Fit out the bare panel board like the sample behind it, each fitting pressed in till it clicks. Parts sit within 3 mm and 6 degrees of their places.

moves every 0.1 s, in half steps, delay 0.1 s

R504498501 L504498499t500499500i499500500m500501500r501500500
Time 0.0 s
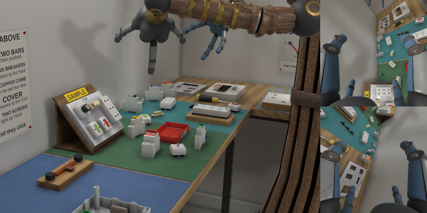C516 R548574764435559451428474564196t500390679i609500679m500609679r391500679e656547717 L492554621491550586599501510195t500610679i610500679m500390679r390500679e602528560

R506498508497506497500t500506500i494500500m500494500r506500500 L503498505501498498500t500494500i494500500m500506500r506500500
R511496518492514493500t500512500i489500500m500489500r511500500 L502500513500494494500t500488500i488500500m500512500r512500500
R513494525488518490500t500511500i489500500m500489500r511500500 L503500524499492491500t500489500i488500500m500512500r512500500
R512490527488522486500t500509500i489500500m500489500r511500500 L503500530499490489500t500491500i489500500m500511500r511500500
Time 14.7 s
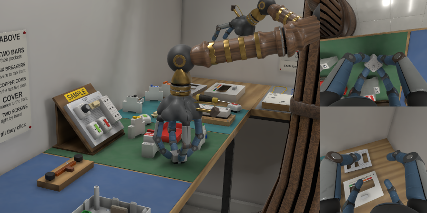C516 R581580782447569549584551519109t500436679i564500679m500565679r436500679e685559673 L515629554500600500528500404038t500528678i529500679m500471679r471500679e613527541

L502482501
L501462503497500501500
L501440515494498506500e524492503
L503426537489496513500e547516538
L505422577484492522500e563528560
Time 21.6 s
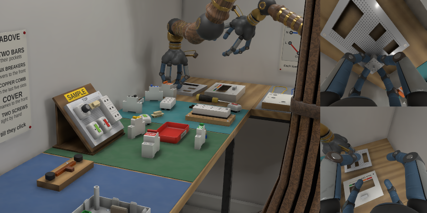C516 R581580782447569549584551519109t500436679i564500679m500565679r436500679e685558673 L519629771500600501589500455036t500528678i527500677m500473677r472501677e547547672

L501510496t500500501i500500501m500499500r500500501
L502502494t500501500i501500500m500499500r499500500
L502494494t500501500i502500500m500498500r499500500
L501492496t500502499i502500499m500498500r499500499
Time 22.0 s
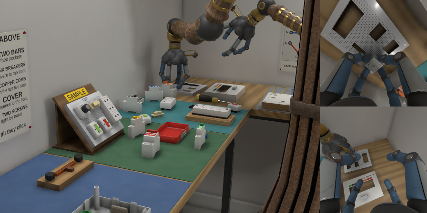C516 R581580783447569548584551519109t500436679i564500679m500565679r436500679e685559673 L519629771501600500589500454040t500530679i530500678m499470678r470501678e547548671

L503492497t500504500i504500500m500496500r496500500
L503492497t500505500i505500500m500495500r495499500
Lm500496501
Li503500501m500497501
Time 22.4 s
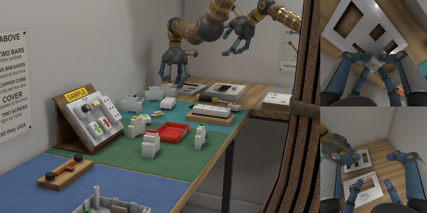C516 R581580783447569549584551519109t500436679i564500679m500565679r436500679e685558673 L519627771500600501589500455049t500535678i534500678m499466678r466500678e548548671

Lr499500501
hold
hold
L501482498
L499462496
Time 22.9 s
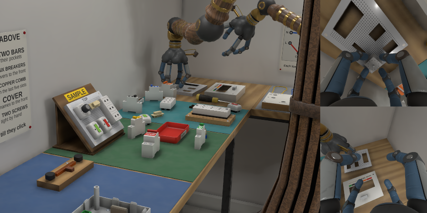C516 R581580783447569548584551519109t500436679i564500679m500565679r436500679e685558673 L519627771500600500589500455052t500536678i536500679m499464679r464500679e548548670

L497442484507500504500
L495432469517500507500t500503500i503500500m501496500r497500500
L492438445525500512500t500507500i507500500m501492500r493500500
L488450427529500515500r493500500
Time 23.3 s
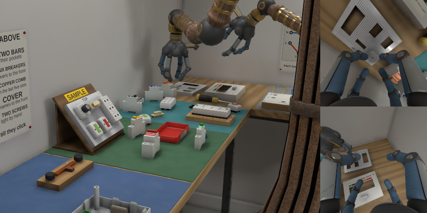C516 R581580783447569548584551519109t500436679i564500679m500565679r436500679e685558673 L518614767496599510589508455055t500538678i537500679m500463679r463500679e553556658

L486460420529500515500
L484472417528500517500
L483486415527500521500
L483494415527500521500
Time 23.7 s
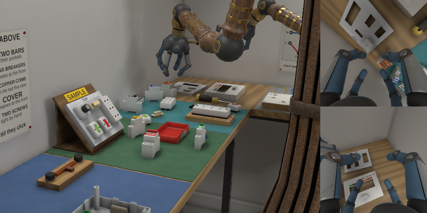C516 R581580783447569548584551519109t500436679i564500679m500565679r436500679e685558673 L514606751484594531587528459067t500543678i543500679m500457679r457500679e571565634

L482494412526500523500
L481498408526498525500
L481502402524496529500e600490391
L479504395522496530500e584480382
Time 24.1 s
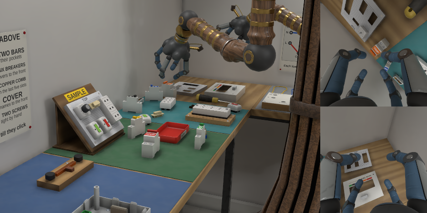C516 R581580783447569548584551519109t500436679i564500679m500565679r436500679e685558673 L509605732469582548580549467067t500543678i543500679m500456679r457500679e594565612

L472502376517496533500
L467502353508494534500
L466502344490492524500
L463498346470490507500
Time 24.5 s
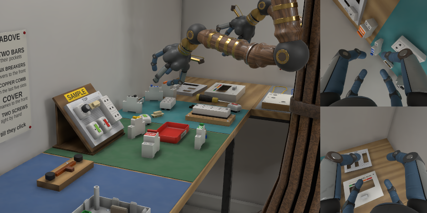C516 R581580783447569548584551519109t500436679i564500679m500565679r436500679e685558673 L502605704451569554568569474067t500543678i543500679m500456679r457500679e611558590

L461498358457490489500
L463498373452492474500
L464498382452494466500
L465498386456496459500
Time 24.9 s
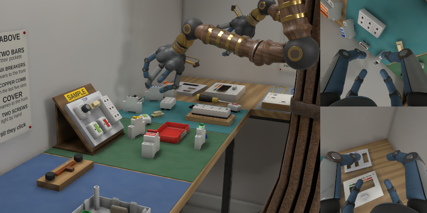C516 R581580783447569549584551519109t500436679i564500679m500565679r436500679e685558673 L494605673457586528576551459067t500543678i543500679m500456679r457500679e606560594

L469504394462498454500
L475522408470500455500
L480542424479498460500
L485558447487498469500
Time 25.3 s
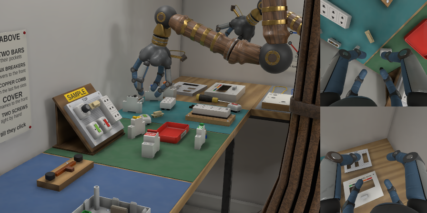C516 R581580783447569548584551519109t500436679i564500679m500565679r436500679e685558673 L489609651486599505586515451067t500543678i543500679m500456679r457500679e589565608

L491562468490500478500
L497554482
L500540494497500497500
L503522499
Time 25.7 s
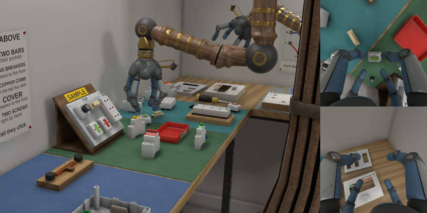C516 R581580783447569549584551519109t500436679i564500679m500565679r436500679e685558673 L487621644500600500587500451067t500543678i543500679m500456679r457500679e585566611

L502510501
hold
hold
hold
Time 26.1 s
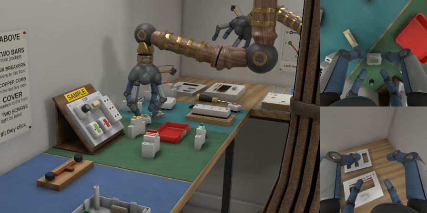C516 R581580783447569549584551519109t500436679i564500679m500565679r436500679e685558673 L487624644500600499587500451067t500543678i543500679m500456679r457500679e585566611

hold
hold
L504498501
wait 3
L503500499
L505504497502498501500
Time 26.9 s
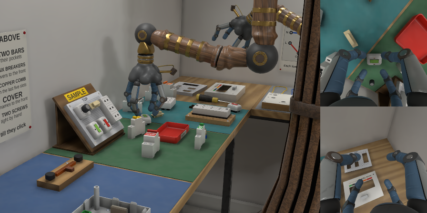C516 R581580783447569549584551519109t500436679i564500679m500565679r436500679e685558673 L487624644500600499587500451067t500543678i543500679m500456679r457500679e585566611

L505506497
L504508499
L504510499
L503510497
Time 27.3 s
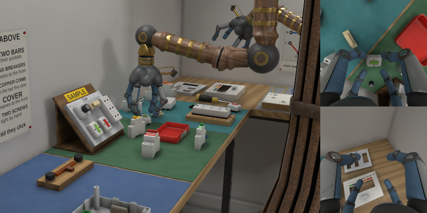C516 R581580783447569549584551519109t500436679i564500679m500565679r436500679e685558673 L488626644500600500588500452067t500543678i543500679m500456679r457500679e586565610

L503510499
L503510499
L503508499
L503508499
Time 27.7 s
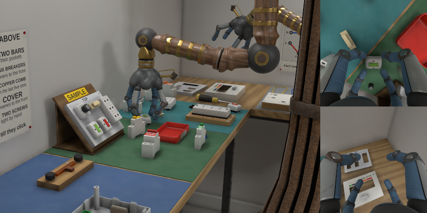C516 R581580783447569549584551519109t500436679i564500679m500565679r436500679e685558673 L488628644500600500588500452067t500543678i543500679m500456679r457500679e586565610

L502510501t500498500i498500500m500502500r502500500
L502510501i496500499m500503499r504500499
L502508501t500495499i491500497m500508498r509500497
Lt500500501i498500499m500501500r502500499
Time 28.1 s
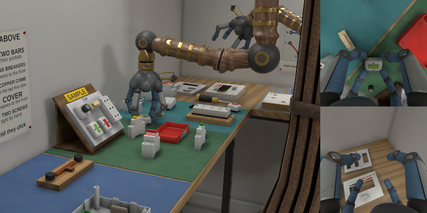C516 R581580783447569549584551519109t500436679i564500679m500565679r436500679e685558673 L488631644500600500588500452061t500541678i539500678m500460678r460500678e586565610

Lt500497499i495500499m500505499r506500499
Lt500499501i503500502m500497502r497500502
Lt500496500m500498501r497500501
Lt500497501
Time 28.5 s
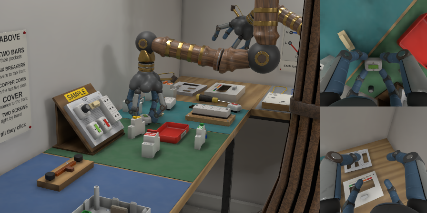C516 R581580783447569549584551519109t500436679i564500679m500565679r436500679e685558673 L488631644500600500588500452059t500538679i539500679m500460679r461500679e586565610

Lt500495500
Lt500495500
Lt500495500
Lt500498499i495500499m500505499r504500499
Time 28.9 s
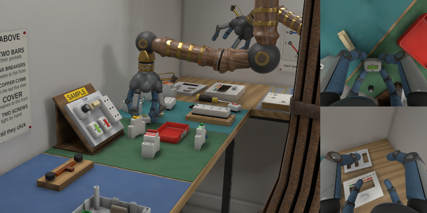C516 R581580783447569549584551519109t500436679i564500679m500565679r436500679e685558673 L488631644500600500588500452056t500533679i540500679m500458679r459500679e586565610

Lt500496497i489500496m500512496r510500497
Lt500492496i484500494m500517494r515500495
Lt500491496
Li490499496
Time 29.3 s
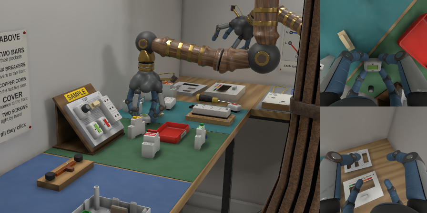C516 R581580783447569549584551519109t500436679i564500679m500565679r436500679e685558673 L488631644500600500588500452053t500533678i534502677m500461678r464500677e586565610

Li491498497r510500496
hold
Li492497497
hold
L503496499
L503482499
L502466501
L507446511503498509500
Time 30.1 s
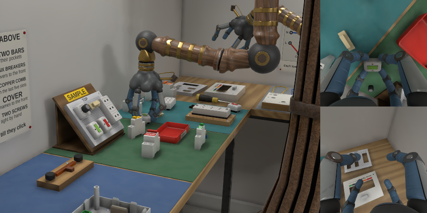C516 R581580783447569549584551519109t500436679i564500679m500565679r436500679e685558673 L488628644500600500588500452053t500533678i534501677m500461678r464500677e586565610

L516434528508494521500
L533436561516488535500
L547444595528482545500
L555464612539480542500
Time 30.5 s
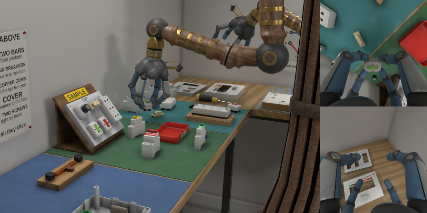C516 R581580783447569549584551519109t500436679i564500679m500565679r436500679e685558673 L492615654480598508589522459053t500533678i534501677m500461678r464500677e600562600

L553486616547482536500
L554498620555484530500
L559500630564486523500
L563502640565486508500
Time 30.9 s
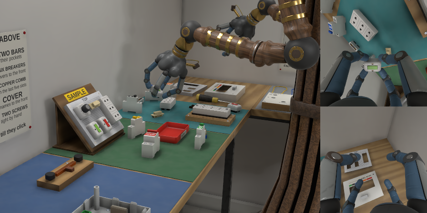C516 R581580783447569549584551519109t500436679i564500679m500565679r436500679e685558673 L502612681454581536583553485053t500533678i534501677m500461678r464500677e617556590

L564500647554488488500i492496496m499515494
L561500645534490471500
L553498637511490459500e440536569
L546498626496490455500
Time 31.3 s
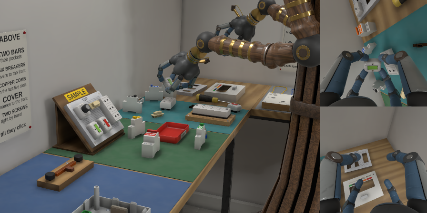C516 R581580783447569549584551519109t500436679i564500679m500565679r436500679e685558673 L516612713459572555590543511053t500533678i533501677m499461678r464500677e614559600

L539496609486490460500
L531496588481490469500
L528496576478490472500
L527496572477490474500
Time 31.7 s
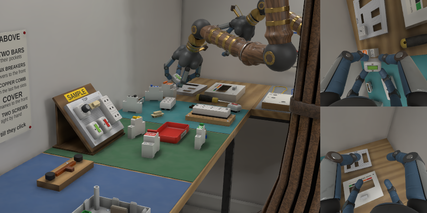C516 R581580783447569549584551519109t500436679i564500679m500565679r436500679e685558673 L524612735476587543597519516053t500533678i533500677m499461678r464500677e592565618

L526500569476490476500
L526506569475490479500
L525508567472490483500
L524516564472490483500i493497497m501515494r511499495
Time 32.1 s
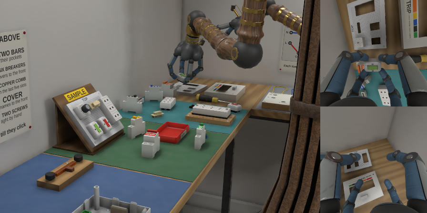C516 R581580783447569549584551519109t500436679i564500679m500565679r436500679e685558673 L530613749488596524597507522053t500533678i533500677m499461678r464500677e567564638

L524534564471488485500e406460604
L520546555475490488500e427456598
L513544538482494490500
L508532519491496495500
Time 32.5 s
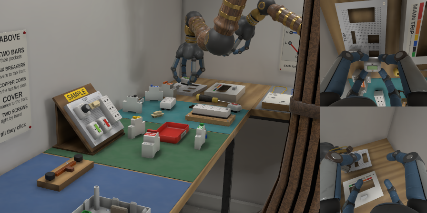C516 R581580783447569549584551519109t500436679i564500679m500565679r436500679e685558673 L535621762496600503596503529053t500533678i534501677m500460678r464500677e552555658

L504520506
L503508499501500498500
L501502496
hold
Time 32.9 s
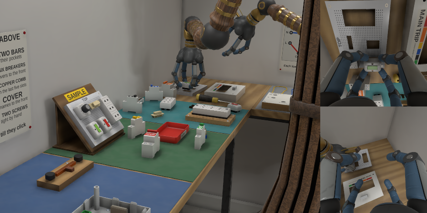C516 R581580783447569549584551519109t500436679i564500679m500565679r436500679e685558673 L536625763498600499595502530053t500533678i534501677m500460678r464500677e552554660

hold
hold
hold
Li493496498m500516494
hold
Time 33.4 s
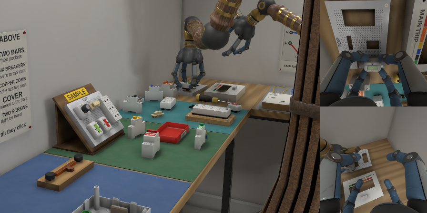C516 R581580783447569548584551519109t500436679i564500679m500565679r436500679e685558673 L536625763498600500595502530053t500533678i534501677m500460678r464500677e552554660

L499498497
hold
hold
hold
L501500496
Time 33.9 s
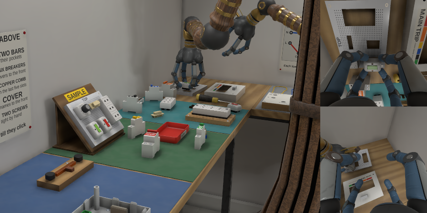C516 R581580783447569548584551519109t500436679i564500679m500565679r436500679e685558673 L536625763498600500595502530053t500533678i534500678m500460678r464500677e552554660

L503504497502500501500
L503506499
L503508499
L501510498
